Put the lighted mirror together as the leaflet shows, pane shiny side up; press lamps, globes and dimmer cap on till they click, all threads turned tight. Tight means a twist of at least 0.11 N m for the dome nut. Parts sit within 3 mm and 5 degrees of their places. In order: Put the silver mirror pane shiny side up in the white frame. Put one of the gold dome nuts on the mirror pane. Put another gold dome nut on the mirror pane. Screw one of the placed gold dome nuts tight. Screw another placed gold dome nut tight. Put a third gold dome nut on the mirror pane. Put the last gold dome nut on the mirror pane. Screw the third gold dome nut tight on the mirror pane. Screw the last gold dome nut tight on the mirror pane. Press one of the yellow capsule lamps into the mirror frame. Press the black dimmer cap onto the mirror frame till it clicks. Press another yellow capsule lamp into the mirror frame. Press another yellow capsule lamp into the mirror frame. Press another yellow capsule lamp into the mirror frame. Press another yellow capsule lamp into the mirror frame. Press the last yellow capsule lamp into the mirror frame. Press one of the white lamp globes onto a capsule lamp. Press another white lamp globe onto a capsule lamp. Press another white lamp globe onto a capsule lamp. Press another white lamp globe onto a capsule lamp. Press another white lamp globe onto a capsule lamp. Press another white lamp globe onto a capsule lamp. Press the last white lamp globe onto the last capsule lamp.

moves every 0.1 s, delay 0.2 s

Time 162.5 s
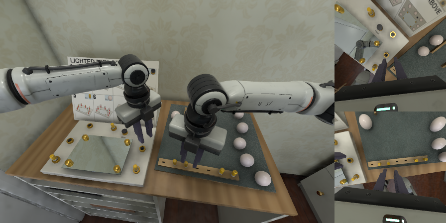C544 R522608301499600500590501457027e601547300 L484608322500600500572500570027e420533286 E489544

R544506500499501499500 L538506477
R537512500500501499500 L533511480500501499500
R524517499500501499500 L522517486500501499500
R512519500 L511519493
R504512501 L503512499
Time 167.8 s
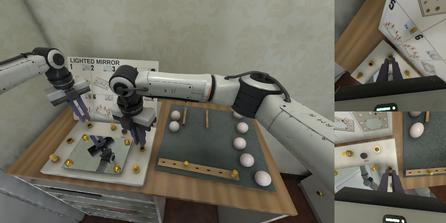C544 R475614322500600500592500460012e549549311 L411613352500600500569500572012e401539278 E489544

hold
hold
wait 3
R500503501 L500502500499499500500
R500505501 L500505500
R500506501 L501506500
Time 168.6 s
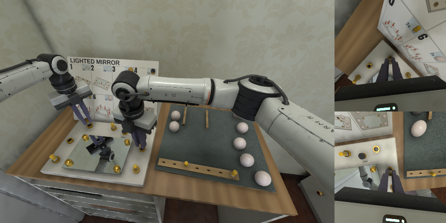C544 R475617322500600500592500460012e549550311 L410617352500600500569500572012e401541278 E489544

R500505500 L500505500
R500503500 L500503500
R500502500
hold
hold
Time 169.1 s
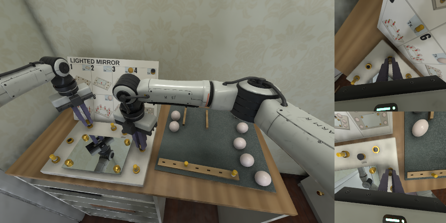C544 R475619323500600500592500460012e549551310 L411619352500600499568500573012e402542279 E489544

R500503500 L500504500
R500507500 L500508500
R500508500 L500510500e502501501
R500508500 L500511500
R500510500 L500514500
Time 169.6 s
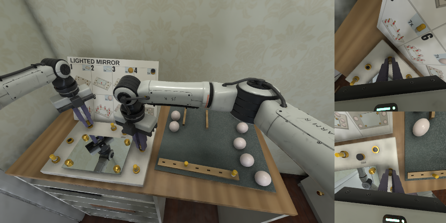C544 R475620323500600500592500460012e549552310 L411621352500600499568500573012e402543279 E489544

R500513500 L500517500
L500517500
hold
hold
R500509500 L500512500
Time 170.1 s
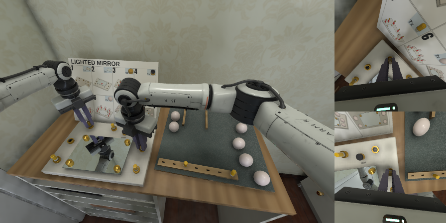C544 R474622324500600501592501460012e548553311 L410622353500600500568500573012e402544280 E489544

R500505500 L500507500
R500501500 L500502500
R500498500 L500498500
R500497500 L500497500
hold
hold
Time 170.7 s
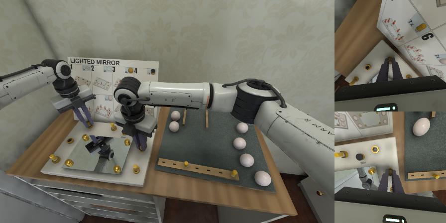C544 R475621322500600500592500460012e549552310 L411621352500600500568500573012e402543278 E489544

R500497500500500500515 L500497500500500500515
hold
hold
hold
hold
L500502500
